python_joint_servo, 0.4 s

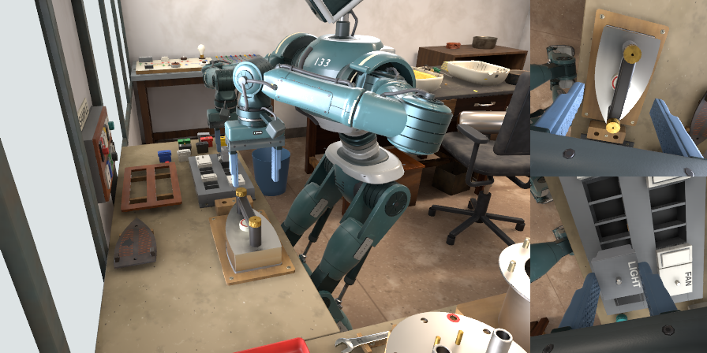R joints 74 41 -77 128 -99 100 1, 338 -123 95, 1 0 -100, 99 -10 1, 44. L joints 100 66 -86 114 99 -100 -48, 399 297 195, 0 0 -100, 99 -11 0, 75. Torso joints 347. Base. Camera 649 979 560, -33 -83 -45, -93 37 0
right.servo_j([1.283, 0.709, -1.337, 2.227, -1.730, 1.737, 0.011])
right.gripper.move(0.044)
left.servo_j([1.748, 1.159, -1.510, 1.995, 1.726, -1.746, -0.832])
left.gripper.move(0.075)
torso.move(0.347)
base.move(0.000, 0.000, 0.000)

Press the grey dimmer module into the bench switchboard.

right.servo_j([1.254, 0.711, -1.361, 2.215, -1.775, 1.713, -0.004])
right.gripper.move(0.036)
